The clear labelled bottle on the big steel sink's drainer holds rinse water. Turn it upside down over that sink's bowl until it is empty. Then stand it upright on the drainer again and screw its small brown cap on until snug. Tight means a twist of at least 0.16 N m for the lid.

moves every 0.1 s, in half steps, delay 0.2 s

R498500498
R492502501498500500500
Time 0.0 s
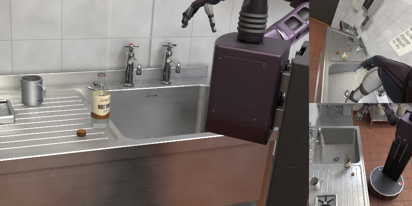C521 R538577622500600500407500538081t513490603i518589604m503590605r489590602l476588586e623552602

R482506505496502502500
R467516513490504507500
R450524522485504511500
R430534532479506516500
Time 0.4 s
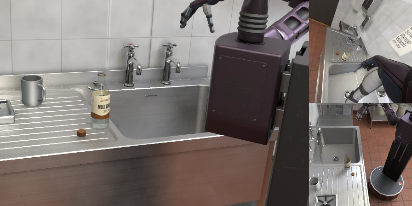C521 R536578623499600498408499539081t513490603i518589604m503590605r489590602l476588586e622552603

R415544539475508520500
R403550544472508522500
R397552546470510524500
R395554546468510525500
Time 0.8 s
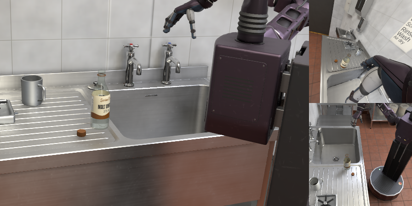C521 R521586630487597482410496543081t513490603i518589604m503590605r489590602l476588586e614556613

R397554544468510525500
R397554546470510524500
R397554546470512524500
R401556542468512525500
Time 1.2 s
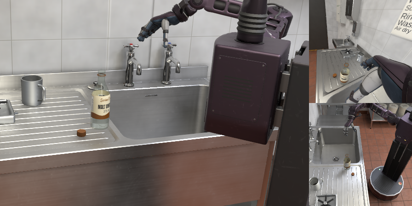C521 R500597639470587461414492550081t513490603i518589604m503590605r489590602l476588586e599570626

R409560537466512527500
R426564528466512529500
R445570516464512529500
R466578503460514531500
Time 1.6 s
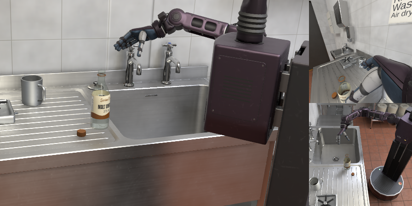C521 R480608647452569445419491558081t513490603i518589604m503590605r489590602l476588586e583587632

R487586493458514533500
R501592486456514533500
R507594481456514531500e498630444
R509582481460514529500e491628433
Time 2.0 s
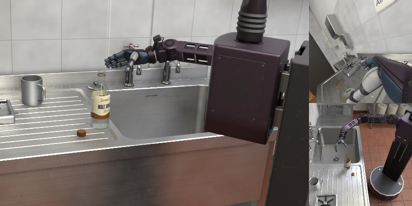C521 R473624647435538434427492568081t513490603i518589604m503590605r489590602l476588586e577603630

R509570483466512525500e485608431
R505552486475508518500e482578443
R501534490485504511500e481550459
R502518494492502507500
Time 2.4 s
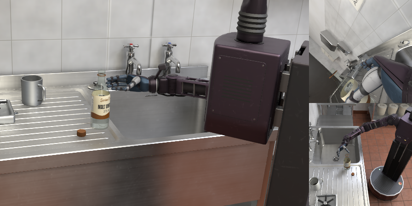C521 R475640644425507434434499575081t513490603i518589604m503590605r489590602l476588586e576627617

hold
R500500496
R498498496500500500500
hold
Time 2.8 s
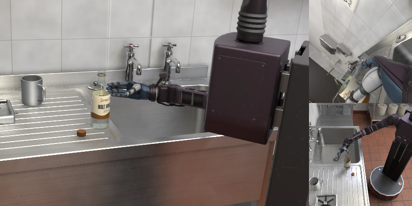C521 R475643643424500435435500576081t513490603i518589604m503590605r489590602l476588586e574634611

R500498498
hold
R500496498
R500496496
hold
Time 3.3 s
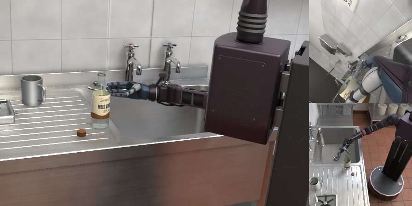C521 R475643643424500435435500576081t513490603i518589604m503590605r489590602l476588586e574634611

hold
hold
R493506492
R487514487
R476524478
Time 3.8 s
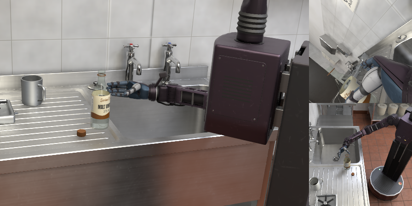C521 R475642643424500435435500576081t513490603i518589604m503590605r489590602l476588586e574634612

R467530468
R461530461
R457524459
R457514461
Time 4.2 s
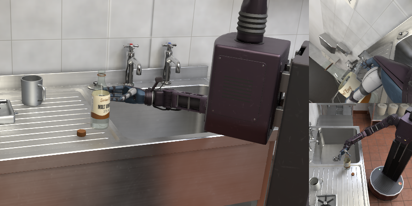C521 R471647639424500435435500576081t513490603i518589604m503590605r489590602l476588586e570637609

R463506467
R474502474
R485500483
R491498491
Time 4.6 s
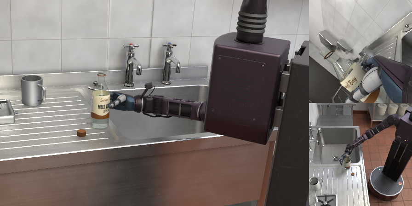C521 R462651631424500435435500576081t513490603i518589604m503590605r489590602l476588586e564640605

hold
hold
hold
hold
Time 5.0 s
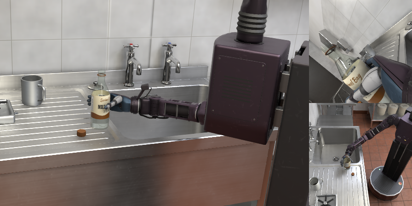C521 R460651630424500435435500576081t513490603i518589604m503590605r489590602l476588586e563641604

Rt500505501i500495501m500495500r500495500l500497502
hold
Ri500494501m500495500r500495500l500497502
Rt500506500i500495500m500495500r500495500l500496502
Rt500506500i500495500m500495500r500495500
Rt500505500i500496500m500495500r500495500l500497502
Rt500505500i500496500m500495500r500495500
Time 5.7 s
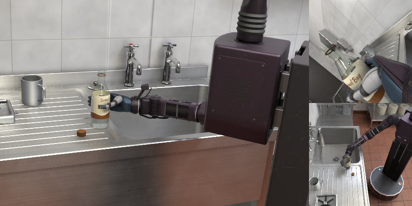C521 R460651630424500435435500576074t513496604i518582606m503583605r490583602l476584588e563641604

Rt500506500i500496500m500495500r500495500l501497501
Rt500506500i500496500m500495500r500495500l500495502
Rt500505500i500496500m500495500r500495500l500496501
Rt499500500i500496500m500495500r500495500l499500500
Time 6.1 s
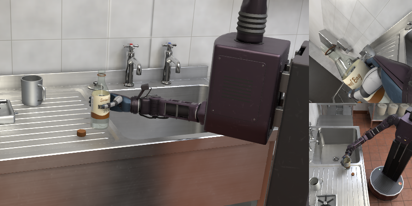C521 R460651630424500435435500576061t513503604i518576605m503577605r490577602l477579590e563641604

Ri500496500m500495500r500495500l500501500
Rt499501500i500495500m500495500r500495500
Rm500495500r500501500
Rt500510501m500498500r500499500
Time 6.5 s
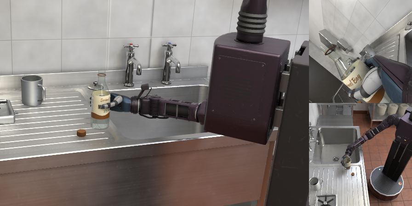C521 R460651630424500435435500576057t513502604i517571605m504571605r490571602l477577591e563641604

Rt502530497i500489499m500495499r500497500l500497501
Rt504546489i500479496m500490497r500494499l500495501
Rt504549485i499475494m500486496r500493499
R500498498t503548484i499473494m500484496r500492499l500497501
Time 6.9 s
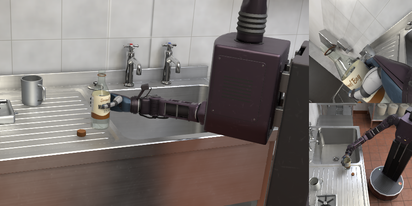C521 R460651630424500435435500576053t513504605i518570605m503570605r490571602l477577591e563641604

R500492498l500498501
R500482498i500472494
R500468498t502546484m501484496l501498500
R502460498
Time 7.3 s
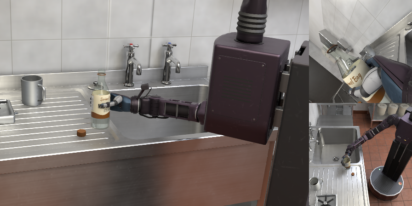C521 R460650630424500435435500576050t514507604i517570605m503569605r489571602l476574592e563641605

R502464498e516480523
R502474498e511484517
R500484498
hold
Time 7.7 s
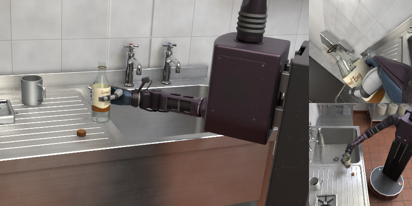C521 R460644630424500435435500576050t514507604i517570605m503569605r489571602l477573592e566638608

Rt500546485r501492499l500498500
hold
hold
R508496503502502500500
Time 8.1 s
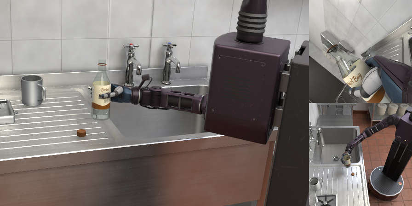C521 R460642630424500435435500576050t514507604i517570605m503569605r489571602l477573592e567637609

R517494513508506499500
R534492527514510497500l500497501
R549490542520516496500
R567486557528520496500
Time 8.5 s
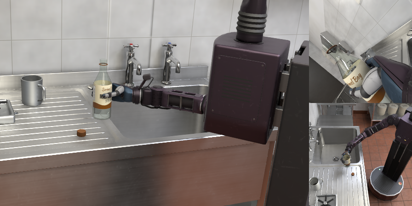C521 R461642631423502437437498577050t513507604i517570605m503569605r489571602l477573591e568637609

R578482568534524495500
R586480574538528493500
R586482576538528493500
R584482574540526493500t501546485l501498500e548492492
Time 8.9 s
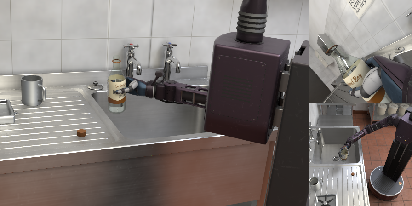C521 R474640643415515450448485584050t513507604i517569605m503569605r489571602l477573592e580634611

R578486570540522493500e535498489
R573486564543518491500e523502488
R565490557545514488500e511506489
R556492552547510486500e504506494
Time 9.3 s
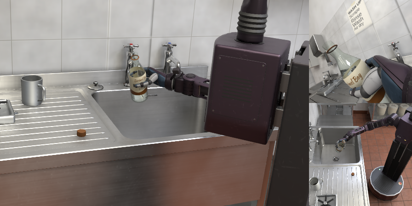C521 R491637660409530472462463585050t513507604i517569605m503569605r489571602l477573591e590632610

R550496546547504484500e496504498
R545496541549500482500e492500503
R541496535549500480500
R532496528549500480500
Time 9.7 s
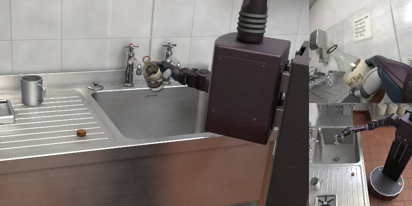C521 R503636672411545491463440571050t513507604i517569605m503569605r489571602l477573591e592633608

R524496522549500480500
R515498513549500480500t500546485l500498501
R508498503551502480500
R502496498551500480500
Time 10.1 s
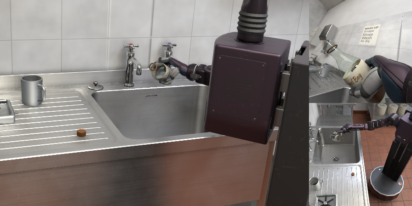C521 R511636679418556509454425547050t513507604i517569605m503569605r489571602l477573591e591632609

R500498494549500480500e500506494
R498498494549500480500i500473494l500499500
R498500494549500482500t505550482i500471493m501482496r501493500l500497501
R498498494551500482500
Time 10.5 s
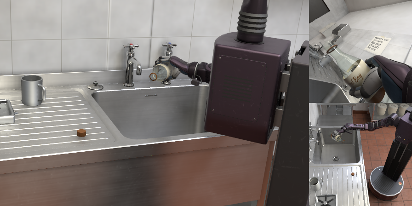C521 R512636681426560530443420519050t513507604i517569605m503569605r489571602l477573592e590634607

R497500492551500480500
R497500492549500480500e499508492
R498500494549500480500e500508494
R498502494549500480500
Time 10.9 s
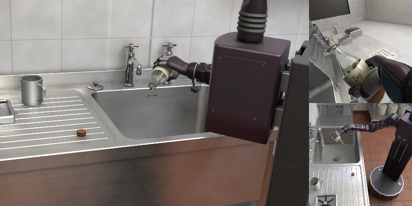C521 R512636681434555552432427491050t515507604i517569605m504569605r490570602l477573592e589637605

R498500496549500480500
R498502494549500480500
R498502494549500480500
R498502496547500482500
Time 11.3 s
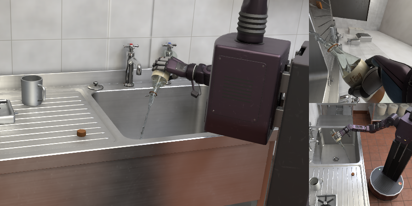C521 R512636681441542569423444468050t516507604i517569605m504569605r490570602l477572592e589639603

R500502496547500482500
R500504496549500480500
R498502498547500480500
R498502498539500485500
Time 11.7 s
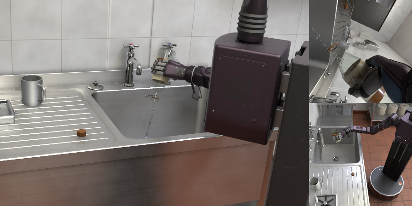C521 R512636680445523580417469453050t516507604i517569605m504569605r490570602l477572592e587642600

R498502498531500488500
R500502496521500490500
R500500498514500495500
hold
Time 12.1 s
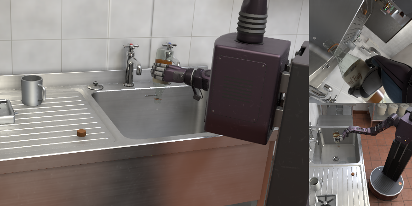C521 R512636681447505585415493447050t516507604i517569605m504569605r490570602l477572592e585643598

R498498498502500500500
hold
hold
hold
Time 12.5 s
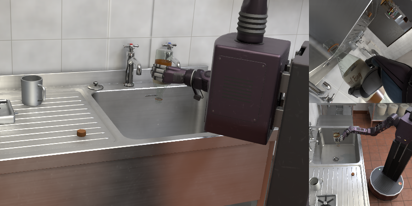C521 R512636681447501585415498447050t516507604i517569605m504569605r490570602l477572592e584644598

hold
hold
hold
hold
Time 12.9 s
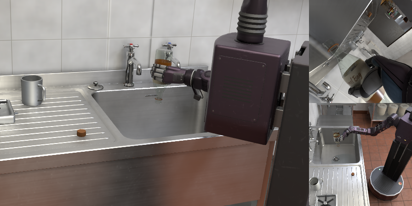C521 R512636680447501585415498447050t516507604i517569605m504569605r490570602l477572592e584644598

hold
hold
hold
hold
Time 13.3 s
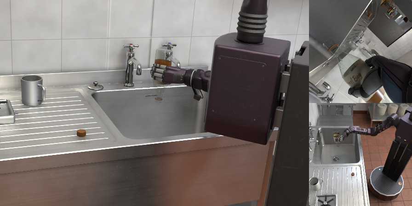C521 R512636680447501585415498447050t516507604i517569605m504569605r490570602l477572592e584644598

R498500496
hold
hold
R500500498
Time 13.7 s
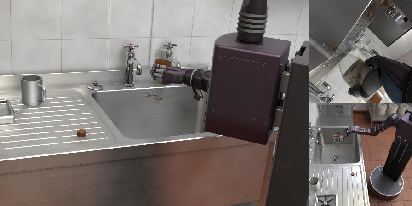C521 R512636680447501585415498447050t516507604i517569605m504569605r490570602l477572592e584644598

Re504494504
hold
hold
R498498498494500502500
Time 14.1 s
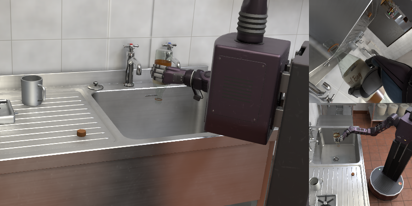C521 R512636680447501585415498447050t516507604i517569605m504569605r490570602l477572592e585644598

R498498498486500505500
R500496498473500510500
R500496498459500515500
R500494498447500520500
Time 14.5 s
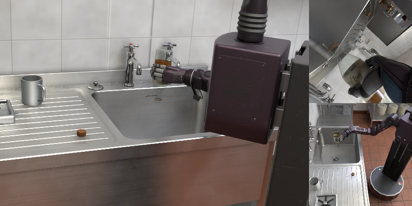C521 R512636680447504585415494447050t516507604i517569605m504569605r490570602l477572592e585643598

R500494500442500523500
R500494500440500525500
R500494502440500525500e509484517
R498494500440500525500
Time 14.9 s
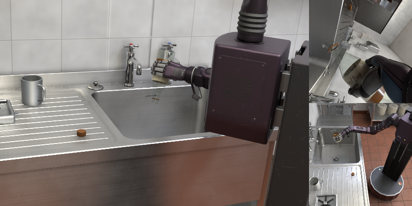C521 R512636680445526579418466454050t516507604i517569605m504569605r490570602l477572592e587641600

R496494498440500523500
R494496496440500523500
R490496497440500525500
R488496495440500525500e501488514
